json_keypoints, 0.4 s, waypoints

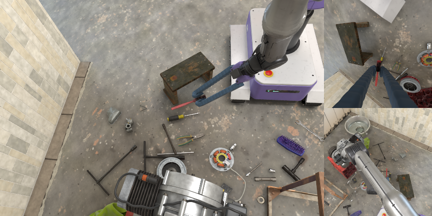R 401 -425 258, -2 -60 -80, 84 42 -33, 16. Camera 985 -412 1247, -46 -17 -87, -12 98 -13
{"arm": {"points": [402.8, -352.9, 354.3, 385.6, -432.2, 264.1, 416.1, -417.0, 252.1]}}

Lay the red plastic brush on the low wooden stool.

{"arm": {"points": [243.0, -386.5, 379.5, 241.5, -449.4, 276.9, 259.9, -442.1, 274.1]}}
